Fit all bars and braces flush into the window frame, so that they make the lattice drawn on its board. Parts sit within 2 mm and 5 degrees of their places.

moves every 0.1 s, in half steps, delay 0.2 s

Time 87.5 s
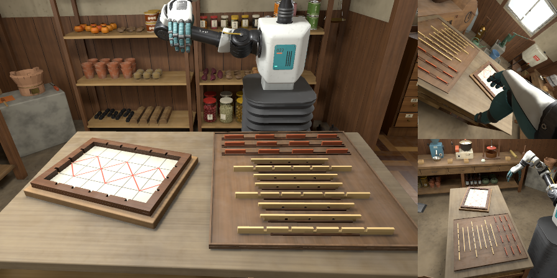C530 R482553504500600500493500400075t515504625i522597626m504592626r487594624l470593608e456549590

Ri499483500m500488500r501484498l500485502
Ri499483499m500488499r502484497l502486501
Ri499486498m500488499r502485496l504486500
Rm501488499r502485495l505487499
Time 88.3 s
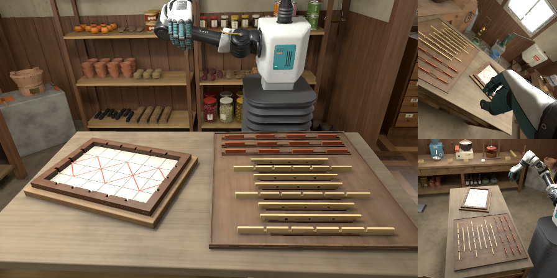C530 R482553504500600500493500400017t515532625i521563626m504563626r488554616l473557610e456549590

Rr502488491l505488494
Rr502489490l505489493
R504488498r501490490l504489492e500494500
R504472500r501491489l504492493e503470510
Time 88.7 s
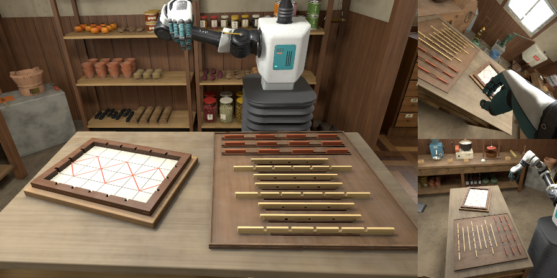C530 R482553504500600500493500400016t515532625i521562626m504562626r490538606l479542604e456549590

R504452502r501492489l503495494e509438522
R506442500r501493488l503497495e513418529
R506446498r501495490l503498496e511422523
R506460494r500497492l503499496e507442512
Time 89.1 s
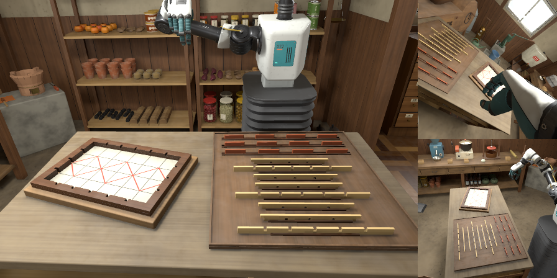C530 R481548505500600500493500400016t515532625i521562626m504562626r491527592l481531595e457543593

R504480492r500499493l503499496e502474502
R502492492r500500494l503500496e498496496
Rr500500495l503500496
Rr500501495l503500496
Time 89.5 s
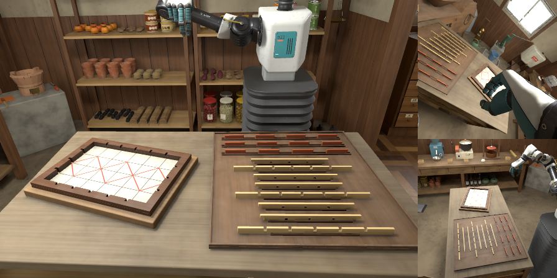C530 R482542505500600500493500400016t515531625i521562626m504562626r492524582l482528589e459529597

Rr500501495l503500496
Rr500501495l503500496
R504494498r499501495l502500496
R498492492498500500500r499502496l502500496
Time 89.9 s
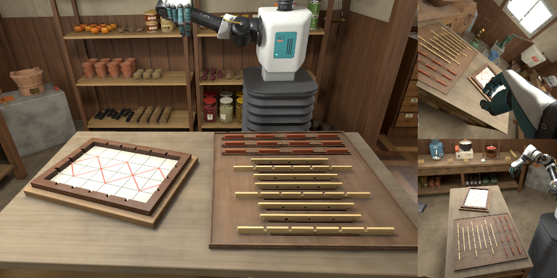C530 R482542504500600500493500400016t515531625i521562626m504562626r492525576l482527584e459529597

R489488483494502500500r499502496l502500496
R477482475490504499500r499502496l502500495
R466476466486506499500r500502496
R452472457482508497500r500503496l502501496
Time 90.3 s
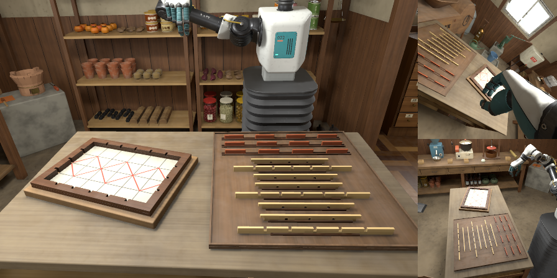C530 R480541503500600498493498400016t515531625i521562626m504562626r492527570l482527579e459530597

R440472451478510497500r500503497l502501496
R427476444476512497500r499503497l502501496
R415482439476516497500r499503497l502501496
R403490437478520495500r499503497l501501496
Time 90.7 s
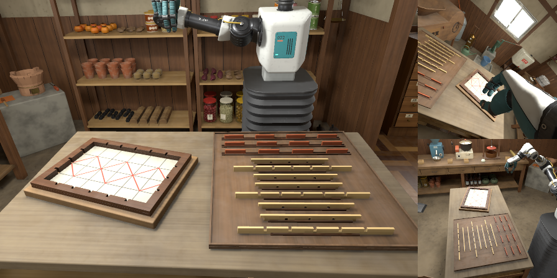C530 R470537495502599485487486402016t515531625i521562626m504562626r492531565l482527574e456537591

R395502438480524495500r499503497l501501496e493560444
R391516440482528493500r499503497l501501496e495572436
R387536438484530493500r499503497l501501496e502584422
R389556438490532493500r500503498l501502496e508582422
